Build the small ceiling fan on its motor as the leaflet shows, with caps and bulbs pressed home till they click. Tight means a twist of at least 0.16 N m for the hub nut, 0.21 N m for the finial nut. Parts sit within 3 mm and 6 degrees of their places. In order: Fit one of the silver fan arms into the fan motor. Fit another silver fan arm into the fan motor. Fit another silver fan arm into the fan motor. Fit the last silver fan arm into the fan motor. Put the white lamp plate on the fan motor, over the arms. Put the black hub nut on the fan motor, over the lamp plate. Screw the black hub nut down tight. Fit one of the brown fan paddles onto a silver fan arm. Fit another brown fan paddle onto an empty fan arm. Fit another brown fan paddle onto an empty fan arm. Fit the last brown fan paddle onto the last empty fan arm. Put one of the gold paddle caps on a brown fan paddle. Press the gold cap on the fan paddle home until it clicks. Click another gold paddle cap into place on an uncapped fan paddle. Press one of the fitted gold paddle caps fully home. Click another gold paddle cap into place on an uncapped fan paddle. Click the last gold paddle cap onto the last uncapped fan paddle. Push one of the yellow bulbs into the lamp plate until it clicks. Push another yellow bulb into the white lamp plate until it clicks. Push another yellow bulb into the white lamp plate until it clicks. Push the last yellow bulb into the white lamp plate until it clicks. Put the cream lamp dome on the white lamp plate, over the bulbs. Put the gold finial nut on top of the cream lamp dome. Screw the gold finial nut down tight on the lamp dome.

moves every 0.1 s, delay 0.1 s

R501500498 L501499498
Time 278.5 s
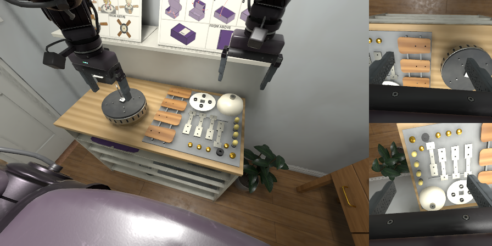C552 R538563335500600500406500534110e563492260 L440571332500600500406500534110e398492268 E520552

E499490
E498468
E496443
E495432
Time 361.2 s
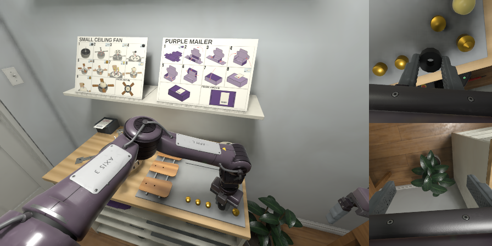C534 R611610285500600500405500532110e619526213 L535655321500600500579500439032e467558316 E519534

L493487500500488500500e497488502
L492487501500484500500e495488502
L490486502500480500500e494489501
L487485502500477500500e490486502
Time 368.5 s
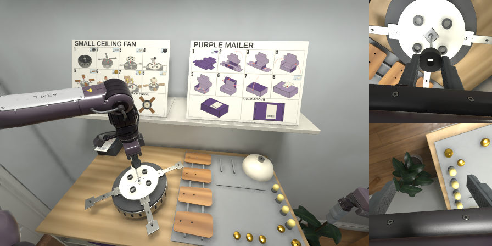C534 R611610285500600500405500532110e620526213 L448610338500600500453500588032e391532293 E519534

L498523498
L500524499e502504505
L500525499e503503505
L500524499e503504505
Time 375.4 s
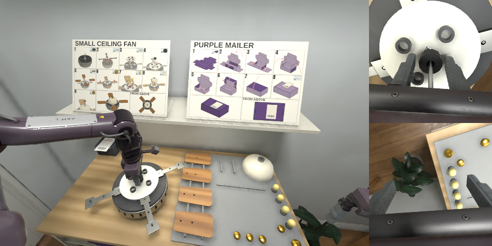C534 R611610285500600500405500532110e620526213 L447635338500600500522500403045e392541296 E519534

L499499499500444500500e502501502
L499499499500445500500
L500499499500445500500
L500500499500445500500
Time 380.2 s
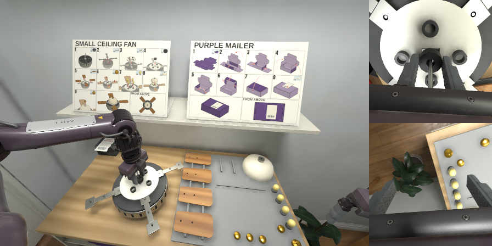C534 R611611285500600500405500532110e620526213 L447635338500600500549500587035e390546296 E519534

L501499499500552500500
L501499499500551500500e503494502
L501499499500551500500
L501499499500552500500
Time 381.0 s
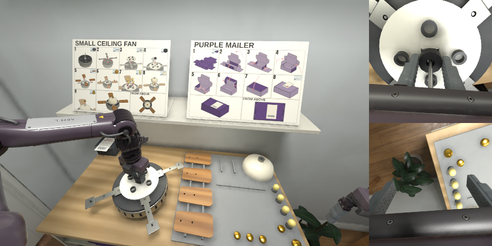C534 R611610285500600500405500532110e620526213 L447634338500600500587500450035e391543296 E519534

L501499499500551500500
L501499499500552500500e503495502
L501499499500552500500
L501499499500552500500
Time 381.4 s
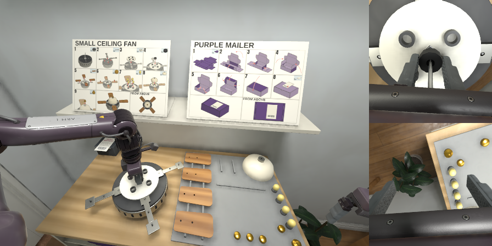C534 R611610285500600500405500532110e620526213 L447635338499600500526500403035e392541296 E519534

L501499499500551500500e502494501
L501499499500551500500
L501499499500552500500
L501499499500547500500
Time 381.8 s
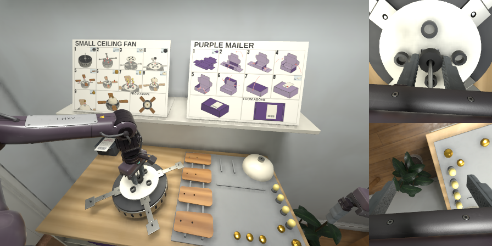C534 R611610285500600500405500532110e620526213 L447635338499600500450500413035e392539296 E519534

L501499499500528500500
hold
hold
L501499499500500500510
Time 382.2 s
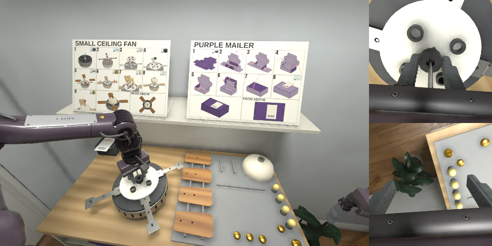C534 R611610285500600500405500532110e620526213 L447635338499600500423500436035e392539296 E519534

hold
hold
hold
hold
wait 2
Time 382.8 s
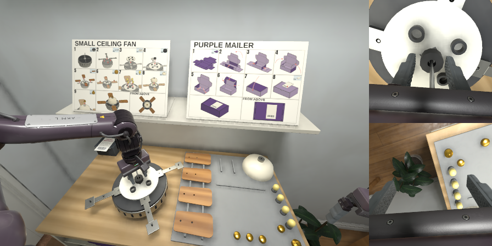C534 R611610285500600500405500532110e620526213 L447635338499600500423500436045e392539296 E519534

L499500499500485500500e503497502
L499500499500462500500
L500499499500449500500
L500499498500446499500
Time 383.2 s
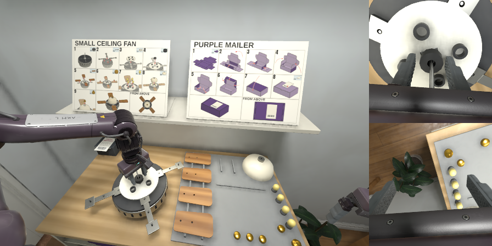C534 R611610285500600500405500532110e620526213 L447634338499600500444500417045e392539296 E519534

L499499499500445499500e500503501
L499500499500445500500
L500499499500445500500
L500499499500445500500
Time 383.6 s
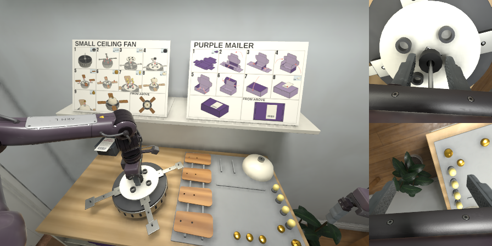C534 R611610285500600500405500532110e620526213 L447635338500600500524500403045e392541296 E519534

L499499499500445500500e501501501
L499500499500445500500
L500499499500445500500
L500500499500444500500
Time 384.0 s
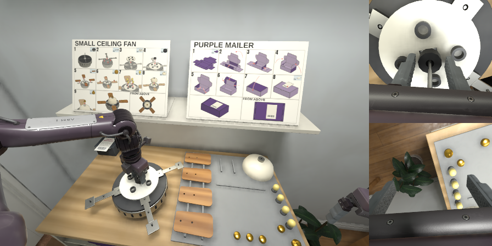C534 R611610285500600500405500532110e620526213 L447634338500600499588500453045e391543296 E519534

L500500499500444500500e502500502
L499499499500445500500
L500499499500445500500
L500500498500445500500
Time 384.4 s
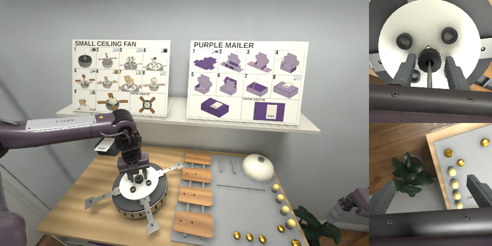C534 R611610285500600500405500532110e620526213 L447635338501600500593500536045e390544296 E519534

L499499499500445500500
L499499500500445500500e502500502
L500500499500445500500
L500499499500445500500
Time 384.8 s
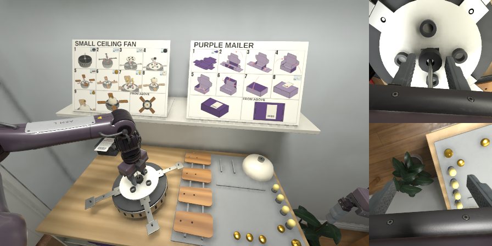C534 R611610285500600500405500532110e620526213 L447635338501600500535500594045e390546296 E519534

L500499498500445500500
L500499499500445500500e503501503
L499500499500445500500
L499499499500445500500
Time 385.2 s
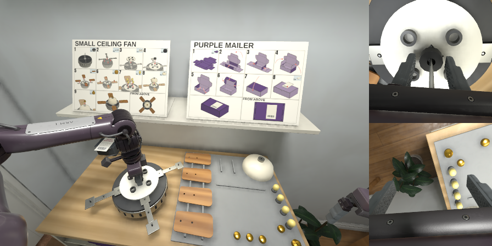C534 R611610285500600500405500532110e620526213 L447635338500600500453500589045e390547296 E519534

L500499499500445500500e503500503
L500500499500445500500
L500499499500445500500
L499499499500445500500
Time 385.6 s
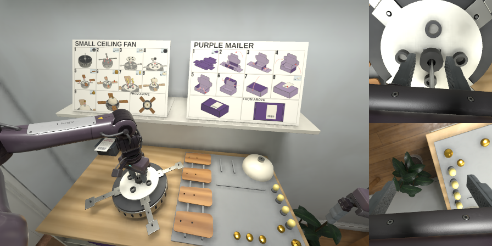C534 R611611285500600500405500532110e620526213 L447635338500600500403500524045e390548296 E519534

L499500499500460500500
L500500499500482499500
hold
hold
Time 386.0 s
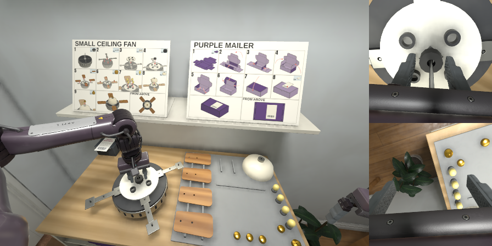C534 R611611285500600500405500532110e620526213 L447635338499600500405499468045e390549296 E519534

hold
L500499499500500500495
hold
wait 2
L499499499501500500495
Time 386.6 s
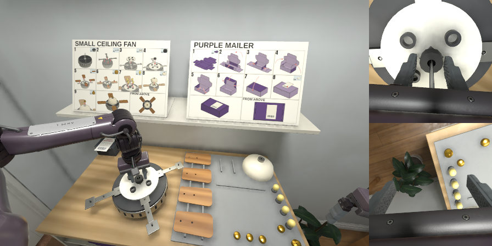C534 R611611285500600500405500532110e620526213 L447635338500600500406500467040e389549296 E519534

hold
L500499499500500500495
Le504495503
hold
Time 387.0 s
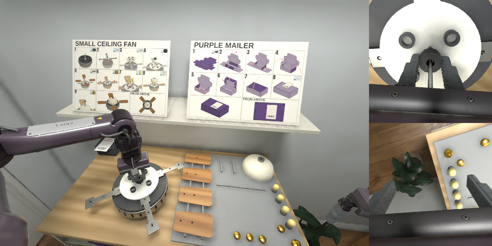C534 R611610285500600500405500532110e620526213 L447635338500600500406500467034e389549296 E519534

L501500499500514500495
L501500499500535500500
L501500500500548500505
L501500500500552500500
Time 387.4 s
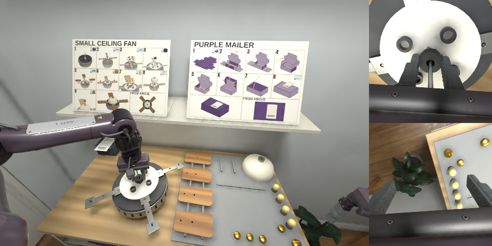C534 R611610285500600500405500532110e620526213 L447634338500600500400500491033e390548296 E519534

L501499500500552500500e502496502
L501499500500552500500
L501499500500552500500
L501499499501552500500
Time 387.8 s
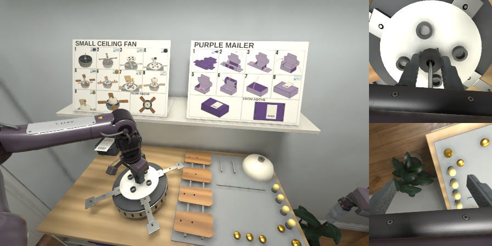C534 R611610285500600500405500532110e620526213 L447635338500600500423500564033e390547296 E519534

L501499499501552500500e502494501
L501499499500552500500
L501499499500553500500
L501499499500553500500
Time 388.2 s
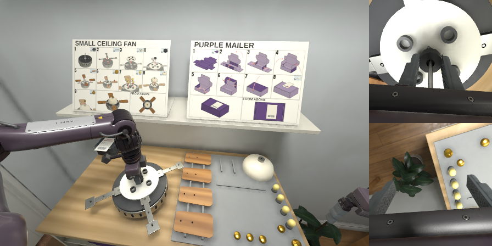C534 R611610285500600500405500532110e620526213 L447635338500600500491500600033e390546296 E519534

L501499499500552500500
L501499499500552500500e502496502
L501499499500552500500
L501499499500552499500
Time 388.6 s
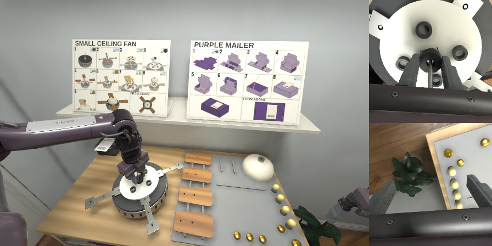C534 R611610285500600500405500532110e620526213 L447635338500600500565500576033e390545296 E519534

L501499499500552499500e502495501
L501499499500552500500
L501499499500551500500
L501499499500551499500
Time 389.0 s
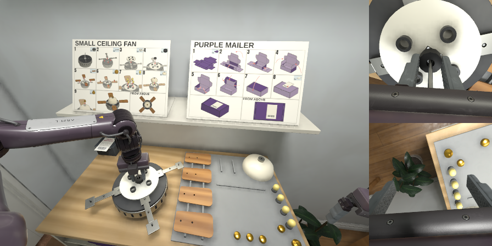C534 R611610285500600500405500532110e620526213 L447635338500600499599500517033e391543296 E519534

L501499499500552500500e504495503
L501499499500552500500
L501498499500551499500
L500498499500551500500e502495501
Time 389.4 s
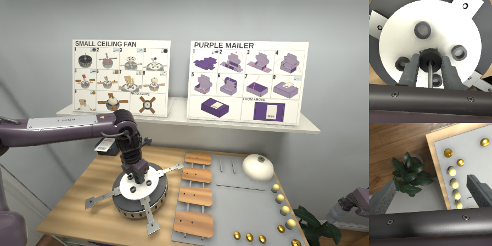C534 R611610285500600500405500532110e620526213 L447635338499600499575500434033e391542297 E519534

L500498499500551500500
L500498499500551500500
L500498499500552500500
L500498499500552500500e504493502
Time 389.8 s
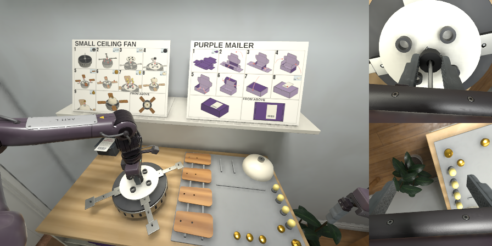C534 R611610285500600500405500532110e620526213 L447635338499600500507500400033e391541296 E519534

L500498499500551500500
L500498499500551500500
L500498499500538500500
L500498499500517500500
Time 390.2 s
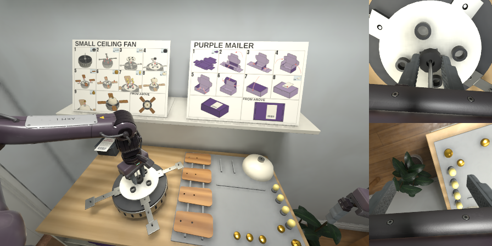C534 R611611285500600500405500532110e620526213 L447635338500600500435500424033e392539296 E519534

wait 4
L501497500
hold
hold
L501497500500500500512
hold
hold
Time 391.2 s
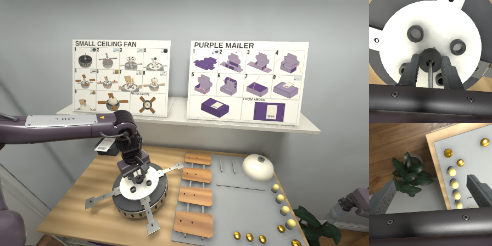C534 R611610285500600500405500532110e620526213 L447635338500600500424500435033e392539296 E519534

hold
hold
hold
hold
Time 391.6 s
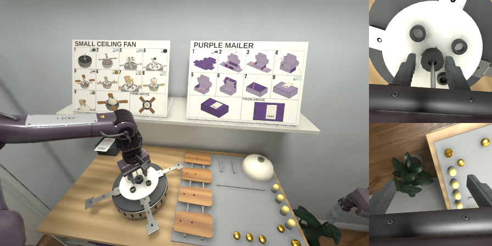C534 R611611285500600500405500532110e620526213 L447634338500600500424500435045e392539296 E519534

L499500498500485500500
L499499498500463500500e502501502
L499499499500449500500
L500499499500446500500
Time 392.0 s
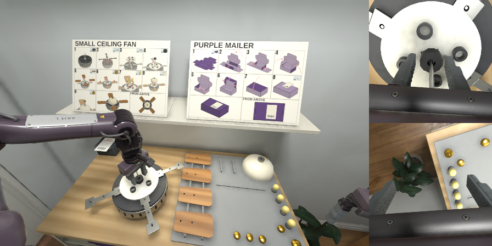C534 R611611285500600500405500532110e620526213 L447634338499600500453500412045e392539296 E519534

L500500499500445500500e501502502
L499500499500445500500
L499499499500445500500
L500499499500445500500
